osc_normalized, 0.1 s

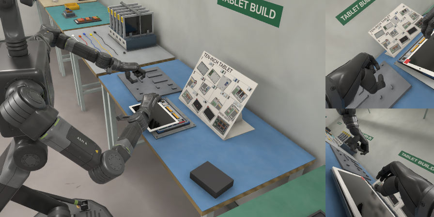R 506 168 81, 50 63 -60, 25 56 79, 15, tips 15 31 124, 21 61 125, 4 62 125, -13 62 122, -27 64 109. L 490 381 100, 47 -7 -88, -87 13 -47, 7, tips 17 -31 106, 18 -63 108, 6 -43 74, -10 -40 66, -21 -39 59. Base. Camera 211 -1063 878, 23 81 -55, 96 -27 1

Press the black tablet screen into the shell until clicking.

[0.064, -0.076, -0.022, -0.076, 0.070, 0.036, 0.68, 0.000, 0.000, 0.000, 0.000, 0.000, 0.000, 0.000, 0.000, 0.000, 0.000, 0.000, 0.000, 0.000, 0.000, 0.000, -0.055, -0.122, -0.027, -0.006, -0.012, -0.025, 0.85, 0.000, 0.000, 0.000, 0.000, 0.000, 0.000, 0.000, 0.000, 0.000, 0.000, 0.000, 0.000, 0.000, 0.000, 0.000, 0.000, 0.000, 0.000]
